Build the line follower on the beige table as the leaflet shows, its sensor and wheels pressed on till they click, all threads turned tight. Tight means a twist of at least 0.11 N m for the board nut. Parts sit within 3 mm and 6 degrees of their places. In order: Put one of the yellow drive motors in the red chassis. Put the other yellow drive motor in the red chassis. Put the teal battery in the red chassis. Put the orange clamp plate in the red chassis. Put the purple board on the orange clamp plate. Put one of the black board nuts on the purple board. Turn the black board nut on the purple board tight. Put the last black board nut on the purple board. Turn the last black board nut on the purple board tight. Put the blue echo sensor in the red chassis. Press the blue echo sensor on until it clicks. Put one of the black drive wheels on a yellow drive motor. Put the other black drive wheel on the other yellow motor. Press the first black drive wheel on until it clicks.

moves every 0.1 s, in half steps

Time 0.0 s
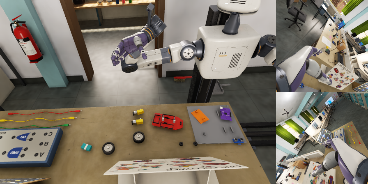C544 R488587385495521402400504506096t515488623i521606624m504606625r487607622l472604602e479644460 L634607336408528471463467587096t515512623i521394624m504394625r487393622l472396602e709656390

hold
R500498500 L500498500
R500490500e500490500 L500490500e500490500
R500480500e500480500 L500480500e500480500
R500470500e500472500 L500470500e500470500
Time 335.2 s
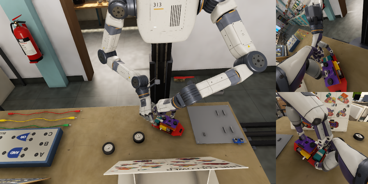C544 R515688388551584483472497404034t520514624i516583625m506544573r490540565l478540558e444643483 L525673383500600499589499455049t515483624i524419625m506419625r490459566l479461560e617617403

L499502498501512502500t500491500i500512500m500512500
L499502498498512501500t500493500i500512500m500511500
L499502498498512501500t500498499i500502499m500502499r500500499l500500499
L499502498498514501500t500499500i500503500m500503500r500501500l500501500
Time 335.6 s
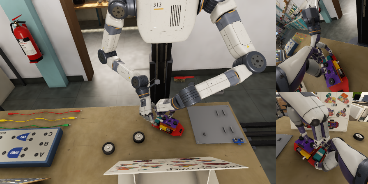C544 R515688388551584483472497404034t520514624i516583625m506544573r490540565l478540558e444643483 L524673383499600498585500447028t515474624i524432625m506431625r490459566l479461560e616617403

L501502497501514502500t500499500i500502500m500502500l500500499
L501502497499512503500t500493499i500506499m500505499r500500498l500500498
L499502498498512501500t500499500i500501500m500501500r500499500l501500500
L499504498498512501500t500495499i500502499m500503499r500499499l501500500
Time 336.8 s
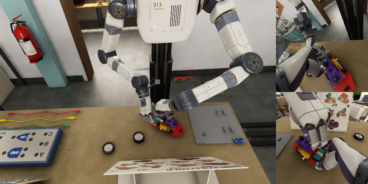C544 R515688388551584483472497404034t520514624i516583625m506544573r490540565l478540558e444643483 L524674383496600497568501427025t515473624i524434626m506433625r490460566l479461560e611616400

L499506498498512501500
L499504498498510501500
hold
hold
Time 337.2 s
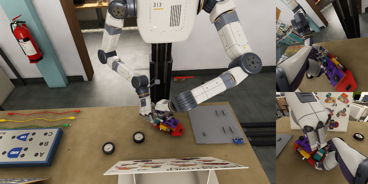C544 R515688388551584483472497404034t520514624i516583625m506544573r490540565l478540558e444643483 L524675383495600496564500423025t515473624i524434626m506433625r490460566l479461560e610616400

hold
L501506497502502499500
L500510496
L500512496500502500500
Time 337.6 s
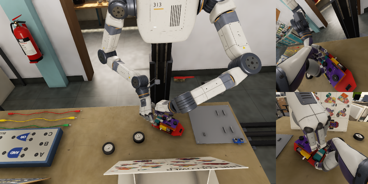C544 R515688388551584483472497404034t520514624i516583625m506544573r490540565l478540558e444643483 L524676382495600497563500422025t515473624i524434626m506433625r490460566l479461560e610617400

L500510496500502500500
L501508497
L499508498
L499506498501502502500
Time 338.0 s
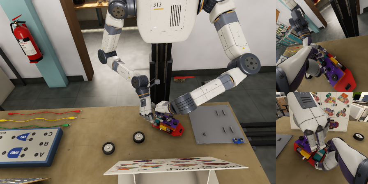C544 R515688388551584483472497404034t520514624i516583625m506544573r490540565l478540558e444643483 L524677382495600497562500422025t515473624i524434626m506433625r490460566l479461560e609617400

hold
hold
hold
Lt500495500i500506500m500505500
hold
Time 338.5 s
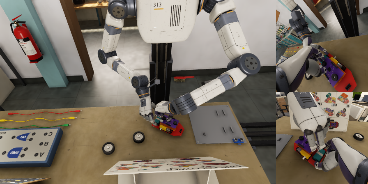C544 R515688388551584483472497404034t520514624i516583625m506544573r490540565l478540558e444643483 L524677382494600497561501421022t515472624i524435626m506435626r490460566l479461560e609617400

Li500506500m500505500
Lt500496500i500501499m500506500
Lt500496500m500505500
Lt500495500m500506500
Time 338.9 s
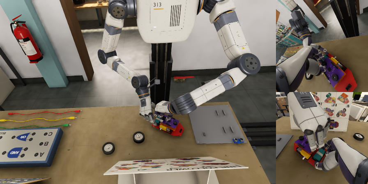C544 R515688388551584483472497404034t520514624i516583625m506544573r490540565l478540558e444643483 L524677382494600497561501421015t515469625i524436625m506442626r490460566l479461560e609617400

Lt500497500m500503500
Lt501489497i499506499m500506497r500500499l500500499
Lt502478492i498511497m499511494r500500497l501500497
Lt503470486i498515495m499515491
Lr500500497
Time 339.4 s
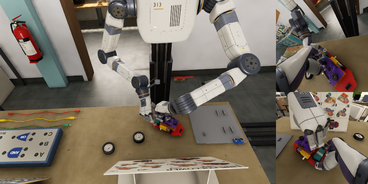C544 R515688388551584483472497404034t520514624i516582625m506544573r490540565l478540558e444643483 L524677382494600497561501421008t515465624i523440625m506444625r490460564l479461557e609617400

Lt504471487i498514495m499515493r500500497l501500497
hold
Lr500500497
Lr500500497l500500498
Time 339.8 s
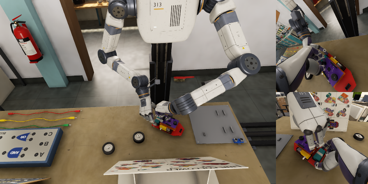C544 R515688388551584483472497404034t520514624i516583625m506544573r490540565l478540558e444643483 L524677382494600497561501421007t514465624i524442625m503445625r490460561l479461555e609617400

hold
L496502497500508500500
L496502497500522500500m502514492r500499498l500499499e480488486
L496502497500534500500
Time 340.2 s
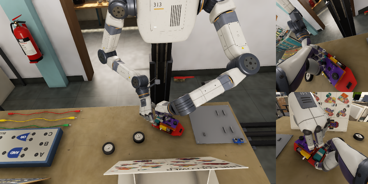C544 R515688388551584483472497404034t520514624i516583625m506544573r490540565l478540558e444643483 L524677382494600497554501416007t515465624i524441625m504446625r490460558l479460553e607616399

L497502499500540500500
L500502500500534500500t502471487i497514494m500512493r499499499l500499499
Lm500511494
hold
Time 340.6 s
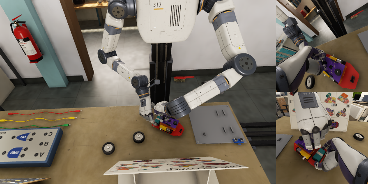C544 R515688388551584483472497404034t520514624i516582625m506544573r490540565l478540558e444643483 L524677382493600498538501408007t519465624i524440625m506447624r490459557l478459552e602614396

Lt499471487m500509495r500498499l500499499
hold
hold
L503502501502516499500t497471487
L503502501502530499500
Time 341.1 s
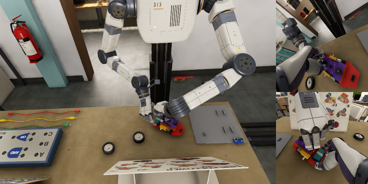C544 R515688388551584483472498404034t520514624i516582625m506544573r490540565l478540558e444643483 L524677382493600499532501405007t519465624i525440625m506447624r490457556l478458551e601614396

L503502501501526497500
hold
L504502500500504500500
Lt498472487i496516493m499507496
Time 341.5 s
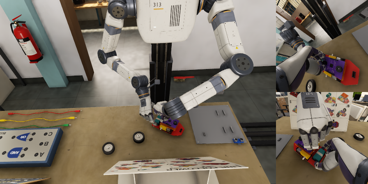C544 R515688388551584483472498404034t520514624i516582625m506544573r490540565l478540558e444643483 L524677382493600499524501403006t515464624i524440625m506448624r490457556l478458551e598613395

L504502500
hold
L503502501
L503502501500508500500
L503502501500520500500
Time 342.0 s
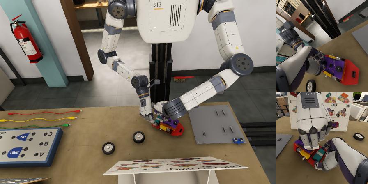C544 R515688388551584483472498404034t520514624i516582625m506544573r490540565l478540558e444643483 L524677382493600500523501403006t514464623i522439625m506448624r490457556l478458551e598613395

L503502501500524500500
hold
hold
Li499518493m500505497
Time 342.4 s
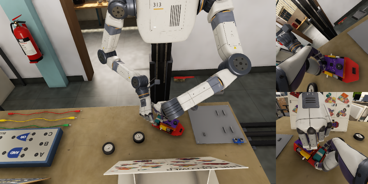C544 R515688388551584483472498404034t520514624i516582625m506544573r490540565l478540558e444643483 L524677382493600500513501401006t515464624i522439625m506449624r490457556l478458551e595613394

hold
hold
L503502501499516498500
L503502501500526500500
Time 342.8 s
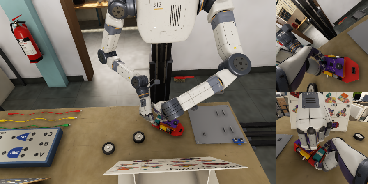C544 R515688388551584483472498404034t520514624i516582625m506544573r490540565l478540558e444643483 L524677382493600500511501401005t515464623i525440625m506448624r490457556l478458551e595613394

L503502501502524499500
hold
hold
hold
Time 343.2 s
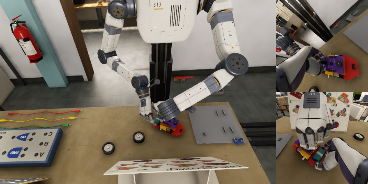C544 R515688388551584483472498404034t520514624i516582625m506544573r490540565l478540558e444643483 L524677382493600501501501400004t517464623i525440625m505449623r490457556l478458551e592612393

L502500499500500500500i495518493m500503499
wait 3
L499500498500500500500
hold
hold
Li497520492
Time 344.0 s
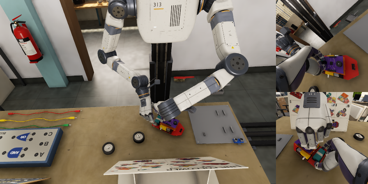C544 R515688388551584483472498404034t520514624i516582625m506544573r490540565l478540558e444643483 L524677382494600501501501400005t516463623i525439625m505449624r490457556l478458551e592612393

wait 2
Lt498474489
hold
Lt498479491i496516493m500503498
L503502501t499492497i498506498m500501499
L504502503500502500500t500501500i500499500m500499500
L504502503t500503500i500497500m500497500
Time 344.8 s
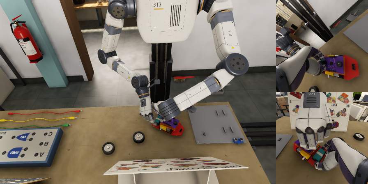C544 R515688388551584483472498404034t520514624i516582625m506544573r490540565l478540558e444643483 L524677382493600501501501400007t517466624i525438625m505449624r490457556l478458551e592612393

Lt500504499i501495500m500495500
Lt498506500i500492500m500485501r500501502l500501501
Lt498507500i499493500m501484501r500502506l501502505
Lt498504501i498494500m502485501r500501505l500501504
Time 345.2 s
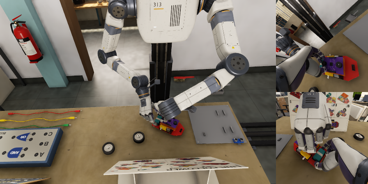C544 R515688388551584483472498404034t520514624i516582625m506544573r490540565l478540558e444643483 L524677383494600501501501400025t516472624i525430625m506434625r490459560l478460554e592612393

Lm501496501r500501503l500501503
Li499500501m500502501r500501506l501501505
Li500503500r500501505l501501505
Li500504500
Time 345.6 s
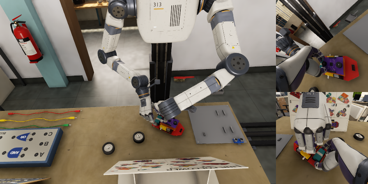C544 R515688388551584483472498404034t520514624i516582625m506544573r490540565l478540558e444643483 L524677383494600501501501400026t515473624i524430625m506433626r490460566l479461559e592612393

L499500498t500498500i500502500
L499498498t501491498i499503499m500504498r500500499l500500499
Lt501484496i499506499m500508497r500500497l501500497
L501498497t500502500i500503500m500499500r500500501l501500500
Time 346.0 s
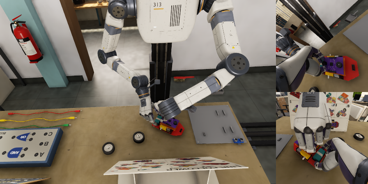C544 R515688388551584483472498404034t520514624i516582625m506544573r490540565l478540558e444643483 L524677382494600501501501400014t516466623i523435624m506439624r490460564l479461558e593612393

Lt499506501m500497501r500500501l500500501
Lt499508502
Lt500504501
Lt500501500
L498502497
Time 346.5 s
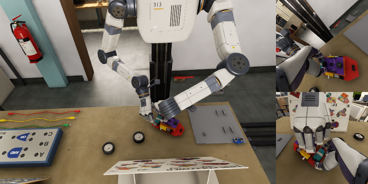C544 R515688388551584483472498404034t520514624i516582625m506544573r490540565l478540558e444643483 L524676383493600501500501400024t515473625i523435625m506435625r490460566l479461559e593612393

Lt500499500
hold
L499496498
L499486498
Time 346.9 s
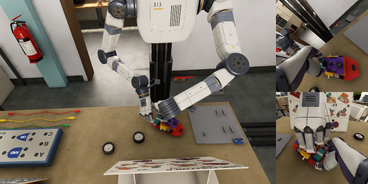C544 R515688388551584483472498404034t520514624i516582625m506544573r490540565l478540558e444643483 L524676383494600501500501400023t515473625i523435625m506435625r490460566l479461559e592612393

L501478497
L501478497
L501484497
hold
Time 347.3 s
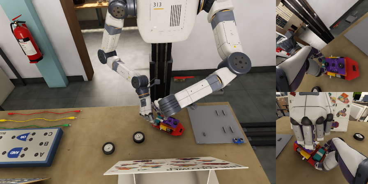C544 R515688388551584483472498404034t520514624i516582625m506544573r490540565l478540558e444643483 L524672382493600501500501400023t515472625i523435625m506435625r490460566l479461559e594610392

hold
hold
Lt500501500i500498501
Lt500508501i500489502m500507495
Lt499522502i497476502m499518479
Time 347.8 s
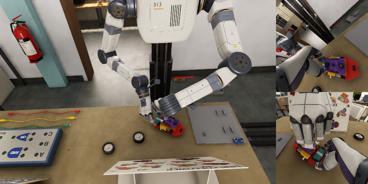C544 R515688388551584483472498404034t520514624i516582625m506544573r490540565l478540558e444643483 L524672382494600501501501400028t515476625i523428627m506439622r490460566l479461559e594610392

L499502498t500529500i494468499m499521463
Lt501529498i495473497m500512460
Lt501521496i494482496m501504474
Lm501501489
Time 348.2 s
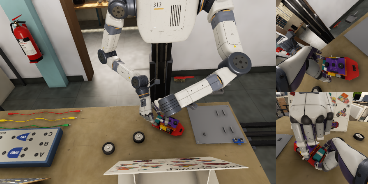C544 R515688388551584483472498404034t520514624i516582625m506544573r490540565l478540558e444643483 L524672382494600501501501400065t515507624i518397625m506456581r490460566l479461559e594610392

Lm501501494
hold
Lt500501500
Lm500500499
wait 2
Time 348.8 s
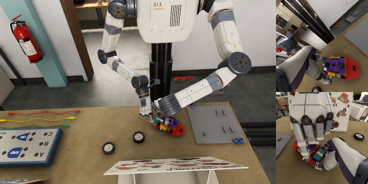C544 R515688388551584483472498404034t520514624i516582625m506544573r490540565l478540558e444643483 L524672382493600501500501400072t515512623i515394624m506457575r490460566l479461559e594610392

L513498495500488504500t500489502i500506502
L531496489499474510500t500483502i500512502
L563498481496458518500t500484501
L586500474494448522500t500489500i500512500
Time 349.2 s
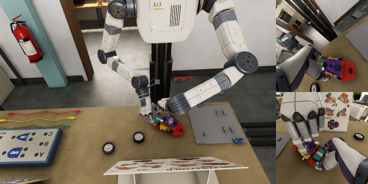C544 R515688388551584483472498404034t520514624i516582625m506544573r490540565l478540558e444643483 L529671381488599498516500401052t515498625i515405626m506457575r490460566l479461559e605612395

L605502471494444522500t500491500i500510500
L610502468493446520500i500511500e640496568
L612504467492448518500t500493500i500502500m500500499e626488573
L609504466489452518500t500498500i500502500m499500500e612484577
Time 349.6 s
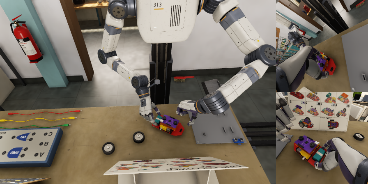C544 R515688388551584483472498404034t520514624i516582625m506544573r490540565l478540558e443643483 L550672375477596486550500414038t515489625i515416626m506456574r490460566l479461559e632612408

L609506469488454516500t500497500i500503500m500500499e598482580
L609506469487454514500t500493499i500510499m500500498r500500498l500499498
L610508468486454512500t500500499i500501500m501500500r500500501l501500500
L609508469486454512500t500503500m500500501r500500501
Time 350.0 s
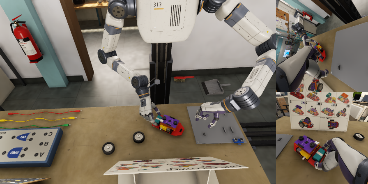C544 R515688388551584483472498404034t520514624i516582625m506544573r490540565l478540558e443643483 L572672368474592470575500434029t515483624i515422625m506456573r490460565l479461558e649608424

L609510469485454511500i500496500r500500501l500500501
L607512470484452509500
L606516468482450508500
L602520470479446507500e537474566
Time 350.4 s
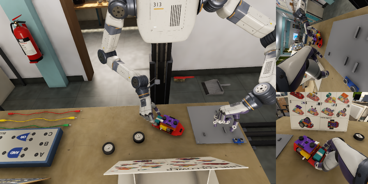C544 R515688388551584483472498404034t520514624i516582625m506544573r490540565l478540558e443643483 L593674362481586453592500461036t515488625i515418625m506456574r490460566l478461559e659603438

L590528472478444506500e528480558
L574534477479446503500e518490547
L547540485484460500500e504506532
L525540491488476500500e496516518
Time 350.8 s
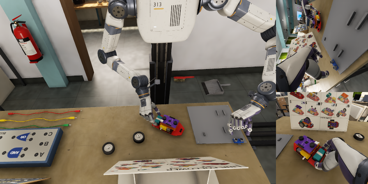C544 R515688388551584483472498404034t520514624i516582625m506544573r490540565l478540558e444643483 L609680357498579438600499495036t515488625i515418625m506456574r490460566l478461559e663601448

L507528496
hold
hold
hold
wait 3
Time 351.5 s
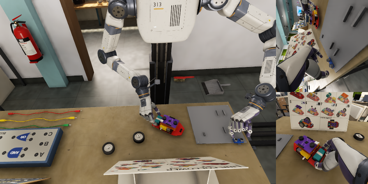C544 R515688388551584483472498404034t520514624i516582625m506544573r490540565l478540558e444643483 L610683357500577436600499499036t515488625i515418625m506456574r490460566l478461559e662603449

L496500497
hold
hold
hold
L502510499
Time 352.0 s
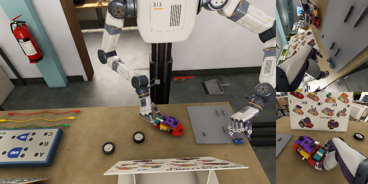C544 R515688388551584483472498404034t520514624i516582625m506544573r490540565l478540558e444643483 L610683356500577436600499499036t515488625i515418625m506456574r490460566l478461559e662603448

L501516497
L501520497
L501520497501498502500
L501520497
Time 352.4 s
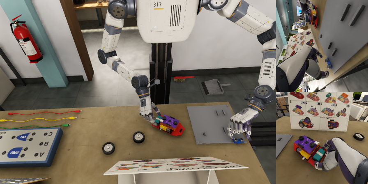C544 R515688388551584483472498404034t520514624i516582625m506544573r490540565l478540558e444643483 L610686356500577436600499500036t515488625i515418625m506456574r490460566l478461559e661605449

L499520498
L501516497
L501514497
L501510497
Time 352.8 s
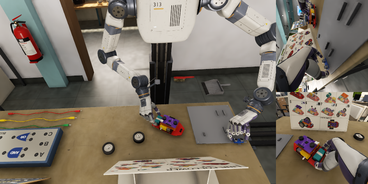C544 R515688388551584483472498404034t520514624i516582625m506544573r490540565l478540558e444643483 L610689356500577437600500500036t515488625i515418625m506456574r490460566l478461559e660608449

L501508497
hold
L499504498
hold
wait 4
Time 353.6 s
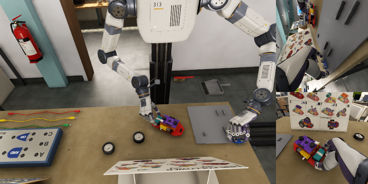C544 R515688388551584483472498404034t520514624i516582625m506544573r490540565l478540558e444643483 L610690356500577437600500500036t515488625i515418625m506456574r490460566l478461559e659609449

L502502499
hold
hold
hold
Lt500494500i500506500
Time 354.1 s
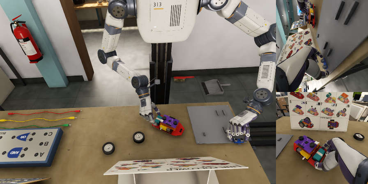C544 R515688388551584483472498404034t520514624i516582625m506544573r490540565l478540558e444643483 L610690356500577437600500500036t515488625i515418625m506456574r490460566l478461559e659609449

Li500510500
Li500505500
Lt500496500i500505500
Lt500496500i500503500
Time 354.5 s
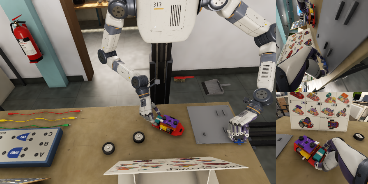C544 R515688388551584483472498404034t520514624i516582625m506544573r490540565l478540558e444643483 L610690356500577437600500500026t515482625i515426625m506456574r490460566l478461559e659609449

hold
Li500502500
Lt500493499i501507499m500500498r500500498l501500499
Li501508499m500500497r500500497l501500497
Lt500495499i500506499m500500497
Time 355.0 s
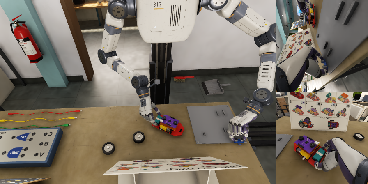C544 R515688388551584483472498404034t520514624i516582625m506544573r490540565l478540558e444643483 L610690356500577437600500500023t515480625i516428625m506456573r490460565l479461559e659609449

Lt500494499i500507499m500500497r500500497
Li500506499m500500497r500500497l500500498
Lt500494499m500500497l500500498
Lt500495499i500505499m500500497r500499498
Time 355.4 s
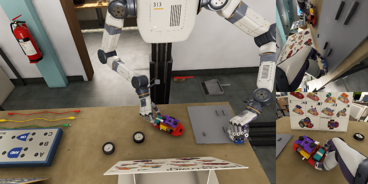C544 R515688388551584483472498404034t520514624i516582625m506544573r490540565l478540558e444643483 L610690356500577437600500500023t515480624i515428625m506456568r490460561l479460555e659609449

Ll500499499
hold
L499498498502498499500i501504499
L494484497507496501500m500500501
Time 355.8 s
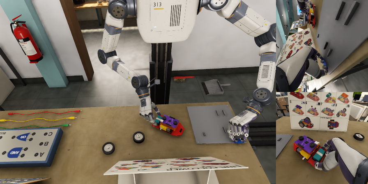C544 R515688388551584483472498404034t520514624i516582625m506544573r490540565l478540558e444643483 L610690357501578437600500501023t515480624i515428625m506456567r490459560l479460554e659609449

L486468496516492500500i501505499
L473464497529484502500t501493499i501507499m500499500e517442453
L462470501539476503500t501490499i501510499m500499498r500499498l500500499e510444441
L448476502545470507500m500500497l500499498
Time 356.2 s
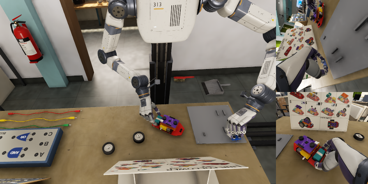C544 R515688388551584483472498404034t520514624i516582625m506544573r490540565l478540558e444643483 L605684357506589454599500513022t515479624i515429625m506456566r490458559l478459554e662599441

L436480504551466508500t500489498i501511498m500500497r500499497
L422486505553464512500t500492498i501508498m500500497l500499498
L416488506554464515500t500494499i500506499m500499499
L413492508552464519500t500496499i500504499m500500501r499500500l501500500
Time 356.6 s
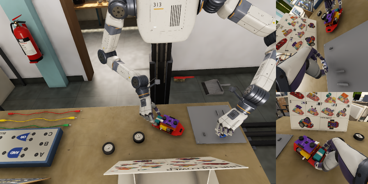C544 R515688388551584483472498404034t520514624i516582625m506544573r490540565l478540558e444643483 L590681360505599489594500535023t515480624i515429625m506455564r490458557l478458552e658599431

L410494507551464522500m500500502r499500502l501501501
L409498510550466524500m500501503l501501502
L409498510548466528500r500500502l500501502
L412500511547466531500t501492499i501507499
